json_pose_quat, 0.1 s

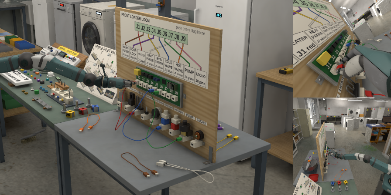R 121 -902 260, 63 -77 -15, -78 -63 -5, 3, tips 13 35 123, 16 60 125, 7 45 63. Base. Camera -2217 -1214 995, 94 9 -33, 10 -100 -1
{"arm": {"position": [0.121, -0.902, 0.260], "rotation": [0.265, 0.678, -0.341, 0.594], "gripper": 0.003, "thumb": [0.013, 0.035, 0.123], "index": [0.016, 0.060, 0.125], "middle": [0.007, 0.045, 0.063]}, "base": [0.000, 0.000, 0.000]}

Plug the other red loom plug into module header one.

{"arm": {"position": [0.132, -0.908, 0.258], "rotation": [0.263, 0.680, -0.339, 0.594], "gripper": 0.000, "thumb": [0.020, 0.074, 0.101], "index": [0.024, 0.018, 0.100]}}
